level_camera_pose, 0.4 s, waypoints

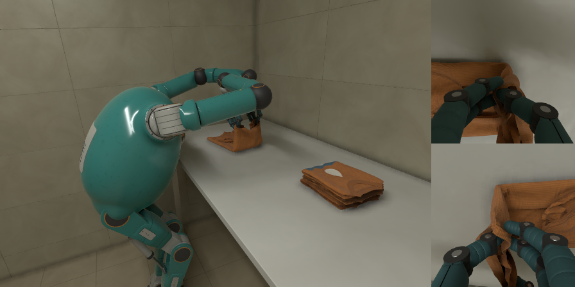R 89 356 1212, 22 97 7, -53 6 84, 0, tips 0 -5 146, 12 9 145, -12 8 148. L 198 359 1293, 15 99 0, 53 -8 -84, 0, tips 0 -2 144, 12 -8 148, -12 -13 144. Base. Camera 490, -2 34 94, 100 5 0
R522589553522597507447506584000t500500500i500500500m500500500 L550590573515599500553492416000t500500500i500500500m500500500 B500500500

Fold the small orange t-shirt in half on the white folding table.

R521588554522597507447506584000t500526484i500482492m500478488 L549589574515599500553491416000t500479486i500523488m500512495
